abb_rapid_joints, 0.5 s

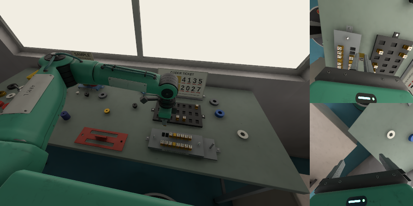R joints 100 90 -82 110 -84 106 -124, 428 -549 231, -1 0 -100, 58 81 -1, 110. L joints 92 24 -97 112 88 -84 -2, 478 24 89, 1 0 -100, 100 -1 1, 15. Torso joints 621. Base. Camera 134 11 563, 69 12 -72, 17 -99 0
T_ROB_R: MoveAbsJ [99.6,90.5,-82.4,109.9,-84.4,106.4,-124.1], vmax, fine, tool0;
T_ROB_R: g_MoveTo 110.0;
T_ROB_L: MoveAbsJ [91.8,23.6,-97.0,112.3,88.5,-83.7,-2.0], vmax, fine, tool0;
T_ROB_L: g_MoveTo 15.1;
Set_torso [621.0];
Set_base [0.0,0.0,0.0];

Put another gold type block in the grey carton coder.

T_ROB_R: MoveAbsJ [99.5,90.5,-82.4,110.0,-84.4,106.3,-124.1], vmax, fine, tool0;
T_ROB_L: MoveAbsJ [88.8,21.1,-98.8,115.6,84.6,-82.2,4.2], vmax, fine, tool0;
T_ROB_L: g_MoveTo 9.1;
Set_base [0.1,0.0,0.0];
